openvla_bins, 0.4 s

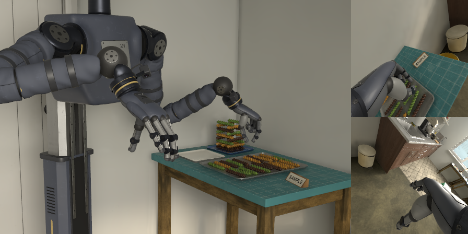R -51 75 1123, 0 99 16, 82 10 -56, 96, tips 15 -12 123, 21 106 124, 4 106 125, -13 107 122, -28 104 102. L 277 82 1848, -1 99 16, -99 1 -10, 3, tips 16 -34 123, 16 -59 124, 7 -43 73, -10 -40 65, -21 -39 59. Base. Camera 541, 0 -99 -16

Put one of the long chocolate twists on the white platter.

128 128 128 128 128 128 255 128 128 128 128 128 128 128 128 128 128 128 128 128 128 128 113 143 207 128 88 121 26 127 134 130 128 120 130 128 128 130 128 129 130 128 129 129 128 128 128
